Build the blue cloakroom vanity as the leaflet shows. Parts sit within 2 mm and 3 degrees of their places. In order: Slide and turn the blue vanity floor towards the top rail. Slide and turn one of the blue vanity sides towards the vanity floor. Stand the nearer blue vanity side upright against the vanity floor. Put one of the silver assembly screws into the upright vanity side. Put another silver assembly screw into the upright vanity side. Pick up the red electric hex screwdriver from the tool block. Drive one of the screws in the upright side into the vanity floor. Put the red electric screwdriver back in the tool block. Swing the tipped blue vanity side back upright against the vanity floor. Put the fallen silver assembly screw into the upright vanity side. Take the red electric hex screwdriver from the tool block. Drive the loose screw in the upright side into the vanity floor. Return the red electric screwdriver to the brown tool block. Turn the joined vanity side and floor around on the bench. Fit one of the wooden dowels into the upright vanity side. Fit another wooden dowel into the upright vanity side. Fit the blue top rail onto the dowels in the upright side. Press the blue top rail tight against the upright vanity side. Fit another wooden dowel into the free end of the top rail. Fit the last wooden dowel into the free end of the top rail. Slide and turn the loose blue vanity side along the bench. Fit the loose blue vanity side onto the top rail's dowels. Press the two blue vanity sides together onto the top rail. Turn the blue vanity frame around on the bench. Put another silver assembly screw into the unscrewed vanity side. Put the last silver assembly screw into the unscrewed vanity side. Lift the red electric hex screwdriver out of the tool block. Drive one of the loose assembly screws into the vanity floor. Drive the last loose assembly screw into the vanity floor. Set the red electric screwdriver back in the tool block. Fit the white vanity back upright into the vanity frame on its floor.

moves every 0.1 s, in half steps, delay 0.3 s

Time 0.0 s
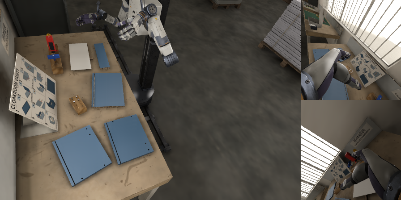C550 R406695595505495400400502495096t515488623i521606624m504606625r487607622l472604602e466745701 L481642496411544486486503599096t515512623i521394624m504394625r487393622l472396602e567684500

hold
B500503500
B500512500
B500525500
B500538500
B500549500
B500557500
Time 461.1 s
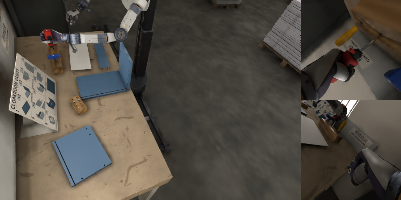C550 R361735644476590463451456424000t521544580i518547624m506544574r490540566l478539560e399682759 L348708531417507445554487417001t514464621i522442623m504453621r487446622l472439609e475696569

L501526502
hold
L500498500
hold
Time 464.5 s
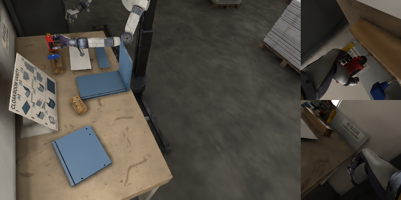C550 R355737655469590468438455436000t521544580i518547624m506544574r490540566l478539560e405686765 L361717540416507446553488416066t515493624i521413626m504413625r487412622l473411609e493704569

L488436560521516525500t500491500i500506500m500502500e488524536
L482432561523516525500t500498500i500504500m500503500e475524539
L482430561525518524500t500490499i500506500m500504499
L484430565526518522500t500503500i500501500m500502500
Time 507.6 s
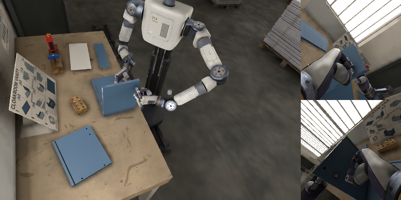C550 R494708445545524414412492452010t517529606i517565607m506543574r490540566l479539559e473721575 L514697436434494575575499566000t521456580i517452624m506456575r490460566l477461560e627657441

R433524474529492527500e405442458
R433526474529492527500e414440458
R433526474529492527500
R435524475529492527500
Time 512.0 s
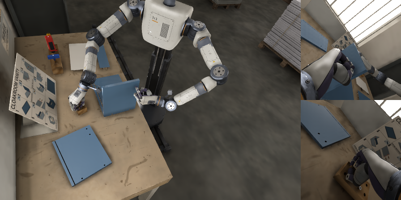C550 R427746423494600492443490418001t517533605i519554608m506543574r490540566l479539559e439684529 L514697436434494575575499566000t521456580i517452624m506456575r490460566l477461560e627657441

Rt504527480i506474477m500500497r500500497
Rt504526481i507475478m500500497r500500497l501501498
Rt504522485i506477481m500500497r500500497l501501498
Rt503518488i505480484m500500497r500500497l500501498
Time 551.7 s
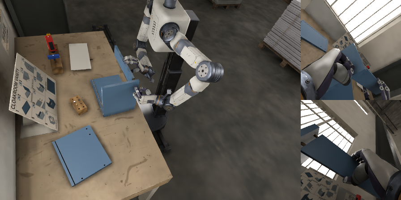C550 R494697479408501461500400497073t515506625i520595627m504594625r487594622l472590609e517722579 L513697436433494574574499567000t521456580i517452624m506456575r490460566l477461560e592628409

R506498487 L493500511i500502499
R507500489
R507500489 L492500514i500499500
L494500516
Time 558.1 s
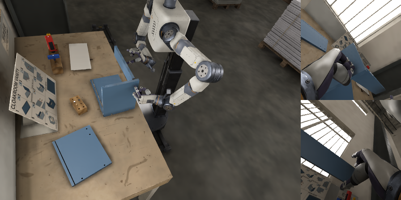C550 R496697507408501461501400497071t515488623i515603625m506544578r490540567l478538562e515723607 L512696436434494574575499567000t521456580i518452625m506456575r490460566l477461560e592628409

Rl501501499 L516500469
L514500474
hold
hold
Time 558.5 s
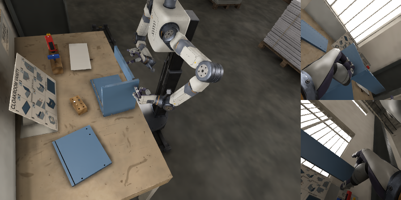C550 R496697507408501461501400497071t515488623i515604624m506543574r490540566l479538560e514723607 L513697434433494574575499567000t521456580i518452625m506456575r490460566l477461560e593627410

hold
hold
hold
R500498500 L499498498
R500488500e496486498 L499488498e503490501
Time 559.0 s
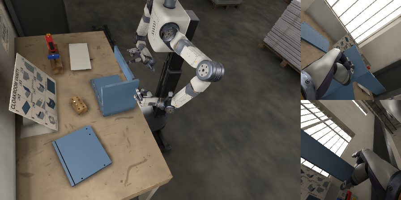C550 R496697507408501461501400497071t515488623i515604624m506543574r490540566l479539559e514723607 L515696432433494574575499567000t521456580i518452625m506456575r490460566l477461560e593627410

R500472500e496470498 L500472500e503474501
R500456500e499458498 L501458502e503458501
R500446500e500456500 L501446502e505450504
R500446500e500456500 L500446500e505448504
R500454500e500456500 L502452499e501454502
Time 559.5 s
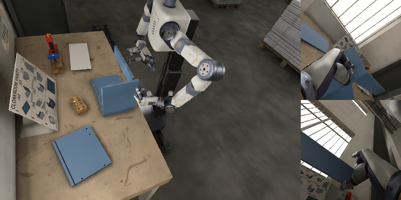C550 R496693507408500461501400497071t515488623i515604624m506543574r490540566l479539559e514718607 L514693432434494574575499567000t521456580i518452625m506456575r490460566l477461560e593623410

R500456500e500456500 L500456500e500458500
R500458500e500456500 L499458498e499458498
R500458500e500456500 L499458498e499458498
R500458500e500456500 L500458500e499458498
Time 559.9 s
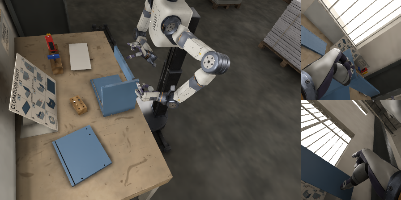C550 R496683507408501461501400497071t515488623i515604624m506543574r490540566l479539559e514709607 L515682432434494574575499567000t521456580i518452625m506456575r490460566l477461560e594612411

R500456500e500456500 L500456500e499458498
R500462500e500456500 L500462500e495462496
R500478500e500464500 L500476500e491476494
R500492500
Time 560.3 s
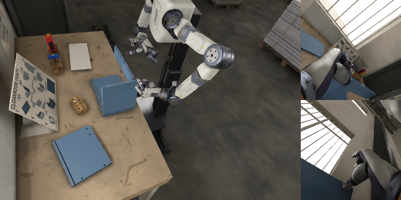C550 R496674507408501461501400496071t515488623i515604624m506543574r490540566l479539559e514700607 L515674432434494574575499567000t521456580i518452625m506456575r490460566l477461560e594604411

hold
hold
hold
hold
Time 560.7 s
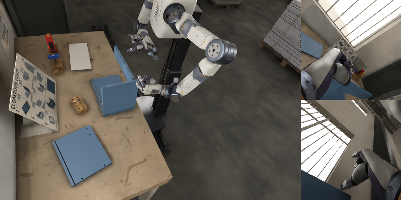C550 R496670507408501461501400497071t515488623i515604624m506543574r490540566l479539559e514695607 L515670432433494574575499567000t521456580i518452625m506456575r490460566l477461560e593600410

hold
B500500503
B500500511
B500500523
B500500535
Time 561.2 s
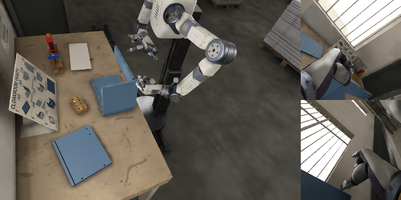C550 R496670507408501461501400497071t515488623i515604624m506543574r490540566l479539559e514695607 L515669432433494574575499567000t521456580i518452625m506456575r490460566l477461560e593600410

B500500545
B500500554
B500500562
B500500569
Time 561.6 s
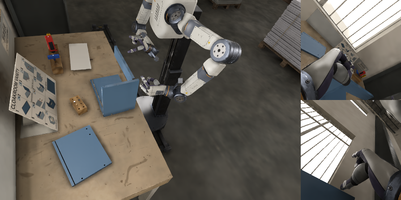C550 R499670502411501454501400497071t515488623i515604624m506543574r490540566l479539559e508695602 L523669429428494569569499572000t521456580i518452625m506456575r490460566l477461560e606600413

B500500576
B500500579
B500500581
B500500581
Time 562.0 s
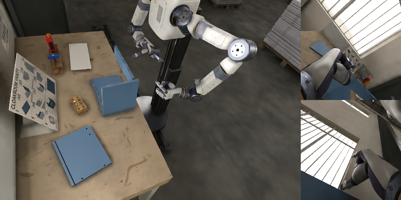C550 R509670491422501438502400497071t515488623i515604624m506543574r490540566l479539559e498695590 L546669423416494554555499584000t521456580i518452625m506456575r490460566l477461560e631600424

B500500579
B500500577
B500500572
B500500566
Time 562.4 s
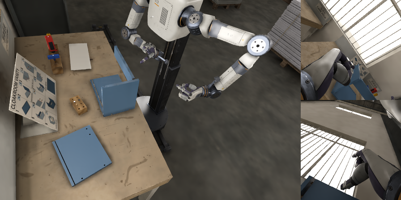C550 R523670479438501421502400497071t515488623i515604624m506543574r490540566l479539559e490695573 L575669422406494533533499594000t521456580i518452625m506456575r490460566l477461560e658600443

B500500557
B500500549
B500500538
B500500527
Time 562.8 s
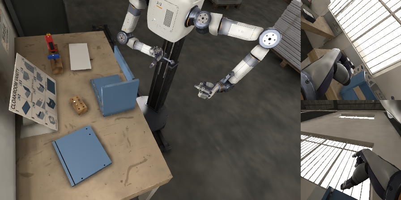C550 R538670473456501410503400498071t515488623i515604624m506543574r490540566l479539559e486695558 L600669427401494513513499599000t521456580i518452625m506456575r490460566l477461560e676600464

B500500516
hold
hold
hold
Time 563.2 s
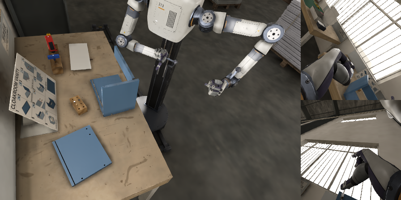C550 R545670470465501406503400498071t515488623i515604624m506543574r490540566l479539559e485695551 L612669432400494503503499600000t521456580i518452625m506456575r490460566l477461560e683600474

hold
hold
hold
hold
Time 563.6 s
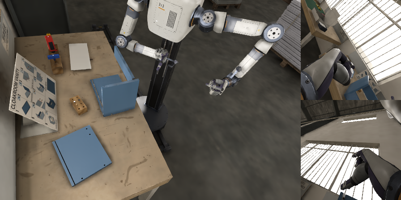C550 R545670470466501406503400498071t515488623i515604624m506543574r490540566l479539559e485695551 L613669432400494503503499600000t521456580i518452625m506456575r490460566l477461560e683600474

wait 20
R499510498507498503500t500510501i500495501 L480506498500504500500
R499520498515494505500 L456512497500510500500
R496534498525488506500t500509501i500495500 L423520494500518500500
R494542499530486507500t500507500i500500499 L400526492500524500500
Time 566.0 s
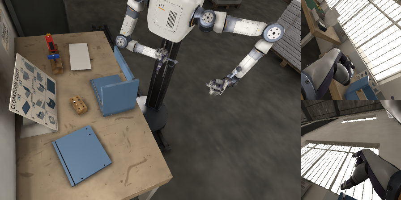C550 R545670470466501406503400498070t515488623i515604624m506543574r490540566l479539559e485695552 L613669432400494503503499600000t521456580i518452625m506456575r490460566l477461560e683601473

R493550497536484508500t500507499 L389530492500526500500
R495550496537484510500t500507496i500504498 L389532492500528500500
R498548497537484510500t500506493i500504498 L390532491500528500500
R497548499536484508500i500504498 L390532491500526500500
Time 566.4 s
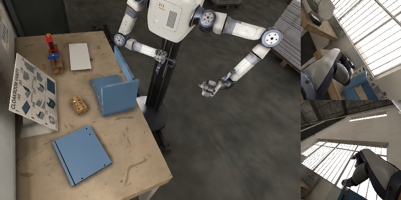C550 R545678470473516405508402481052t515501624i515593627m506543574r490540566l479539559e479694557 L596674431402494516516499599000t521456580i518452625m506456575r490460566l477461560e680610464

R497546502535482506500t500504494i500509498 L390530494499526498500
R494544506535482504500t500506491e463484512 L387530494499526498500
R494540513533482500500t501506491e461482510 L389530492501526497500
R494540520534482497500t501506493 L389530492502526499500e427554437
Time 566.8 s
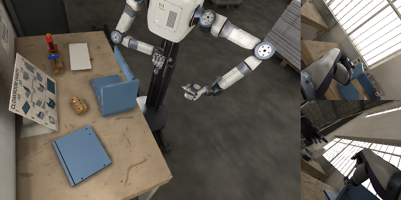C550 R545689469482539410517411458045t515509617i515593627m506543574r490540566l479539559e473692561 L574680431406493535535499594000t521456580i518452625m506456575r490460566l477461560e671624452

R494538528535482495500t501504497 L389530492500526500500e417550437
R494534532535480492500t500503499 L387530494500526500500e409548439
R493530538534480490500t500506499 L388532495499526498500e404544445
R492530540533480489500 L388532495499526498500
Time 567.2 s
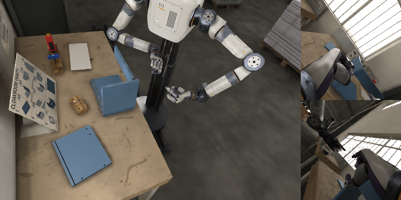C550 R544698473493559420524423441041t516516607i515601625m506543574r490540566l479539559e465688563 L552686430415493552552499586000t521456580i518452625m506456575r490460566l477461560e657635439

R492530540532482487500 L390530494499524498500
R494528539532482487500 L396528497502522499500
R493522542533482484500 L417520510500518500500
R493518545531482482500t500497500 L440512521500512500500
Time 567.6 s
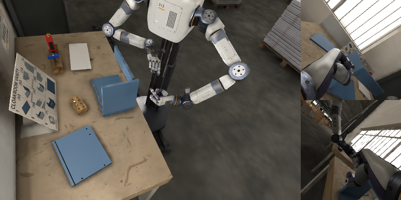C550 R544705481508576436528437428035t516522606i515601625m506543574r490540566l479539559e456682566 L530693430426494567567500574000t521456580i518452625m506456575r490460566l477461560e636644429

R493514549529484479500t500503499i500486503m500500499r500500499l500500499 L467506526
R494510551528486477500t500499500i500497500m500501500r501500500l500500501e455454512 L485502521
R493504552528488473500t500501500i499500499l500500501 L497500514
R490500551527488471500i499506498r500500501
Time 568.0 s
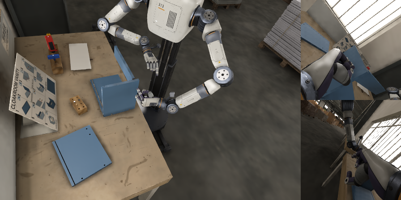C550 R543710490524586456531450419035t516522606i515601625m506543574r490540566l479539559e448674569 L514696433434493575575499566000t521456580i518452625m506456575r490460566l477461560e622648427

R488500552527488471500i500505498 L500500500
R488500552525488472500i500504498m500499500
R490500551524490471500i500504498
R489498550526492470500t500501500i500497501m500500499r500500499l500500499
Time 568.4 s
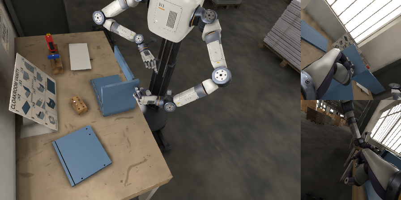C550 R542711502543587475529460413031t516523606i515593627m506544574r490540566l479539560e440664574 L513697435434493575575499566000t521456580i518452625m506456575r490460566l477461560e623649427

R485496547525494468500t501513496i501473501m500500497r500500497l500500497
R483492544522498467500t503524490i504450493m500500497l501500497
R482490542521500466500t503524489i505449487m500500497r500500497
R481488541519502467500t500491504i499530497m500500502r500500502l500500502
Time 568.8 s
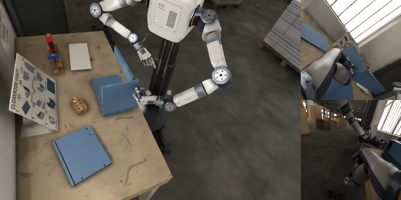C550 R541710513562578492528470409028t517524606i515590628m506544574r490540566l478539560e436656580 L513696435434494575575499566000t521456580i518452625m506456575r490460566l477461560e623649427

R477488538519504467500t499485508i497544503m500500503
R476486537518508465500t499487507i498533494
R474486533516510466500t499498502i499505491
R474484533516512466500t500502501i500498492
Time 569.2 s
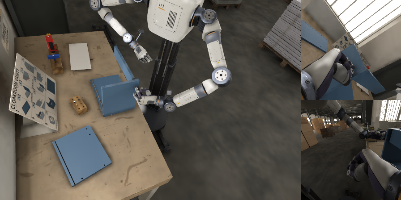C550 R537707522578562502521477405003t518538602i516568627m506543572r490540564l479539558e436649591 L513696435434494575575499566000t521456580i518452625m506456575r490460566l477461560e623649427

R471486528515514467500t500503500i500497492
R466486524513516468500t500501500i500496492
R461488517511520469500t500497500i500496493
R456488513511522472500t500495500i501495496
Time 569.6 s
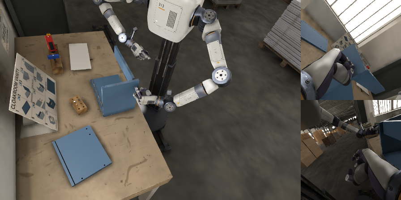C550 R533703529591541502509484402017t517532606i515584617m506544574r490540566l478539560e439644601 L513696435434494575575499566000t521456580i518452625m506456575r490460566l477461560e623649427

R450490508507526474500i501495498
R447490505507530477500t500495500i501496499
R444492502508534479500t499494500i500495500
R443492500506534480500i500495500
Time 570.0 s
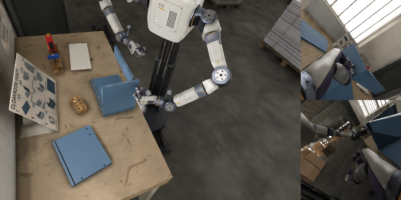C550 R525700532597522491492491401016t518529606i516577608m506544574r490540566l478539560e439639605 L513696435434494575575499566000t521456580i518452625m506456575r490460566l477461560e623649427

R441494497503534482500i501495500
R440494495502536485500i501495500
R438496496501538487500i501495500
R437498497501538490500i500495500
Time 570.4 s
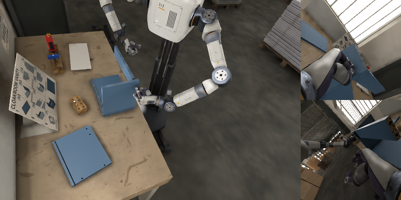C550 R513698531595509469469498405019t517523606i517571608m506544574r490540566l478539560e439635607 L513696435434494575575499566000t521456580i518452625m506456575r490460566l477461560e623649427

R434498497500538493500i500495500
R432500493500538496500i500495500
R431500492497540499500i501495500
R431502492498540501500i501495500
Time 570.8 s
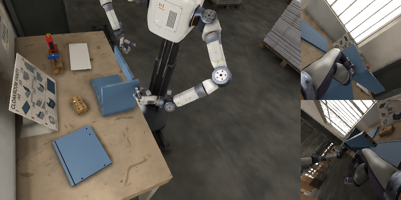C550 R500696530584502446446502416017t517523606i518565608m506544574r490540566l478539560e439632608 L513696435434494575575499566000t521456580i518452625m506456575r490460566l477461560e623649427

R431502492498540501500i500495500
R433502491498540501500i500495500e510506512
R441502490498536501500i500495500
R453502489498530501500i501495499
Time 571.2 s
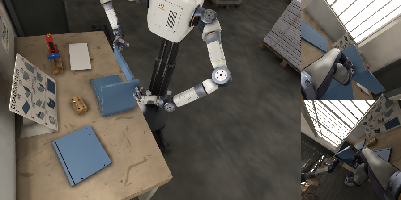C550 R485697528566501425425502434014t517523606i519559608m506544574r490540566l478539560e439631608 L513696435434494575575499566000t521456580i518452625m506456575r490460566l477461560e623649427

R467500485498522501500t501507499i501494497l501500499
R482500483497514499500t502519494i504485489m500500497r500501498l501500498
R495500482499508498500t501504500i500499500m500500501r500500501l501500500
R504500481500504500500t500502502i499503504m500500501r500500501l500500501
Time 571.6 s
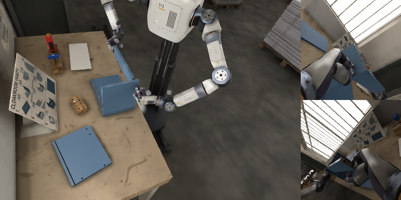C550 R473697525547500412412500453011t516523606i519553608m506543574r490540566l478539560e441633610 L513696435434494575575499566000t521456580i518452625m506456575r490460566l477461560e623649427

R506500487t500501502
hold
Rt500504500
Rt500505500
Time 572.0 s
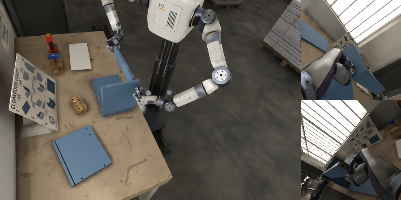C550 R472697521543500410410500457000t518532606i519550607m506543574r490540566l479539560e443636611 L513696435434494575575499566000t521456580i518452625m506456575r490460566l477461560e623649427

Rt500505500
Rt500505500
Rt500505500
R502500496t501504498i501496498
